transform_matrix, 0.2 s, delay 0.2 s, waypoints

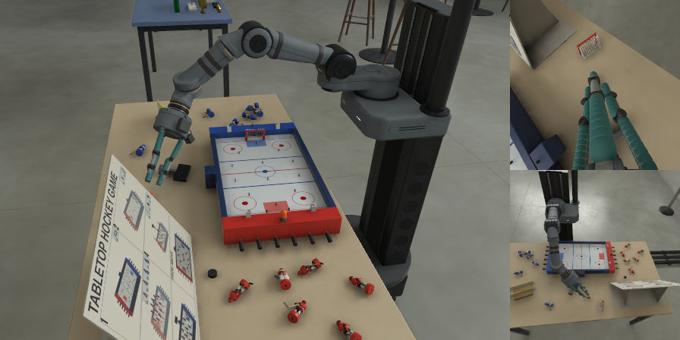R 814 223 59, 42 61 -67, 91 -21 37, 27. Base. Camera 723 1236 739, -16 -82 -55, -98 19 1
matrix: -0.086 0.905 0.416 0.814 0.761 -0.210 0.614 0.223 0.643 0.370 -0.671 0.059; gripper: 0.027
base: 0.000 0.000 0.000

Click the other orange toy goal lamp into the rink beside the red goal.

matrix: -0.086 0.905 0.417 0.816 0.761 -0.210 0.614 0.225 0.643 0.370 -0.670 0.049
base: 0.000 0.001 0.000
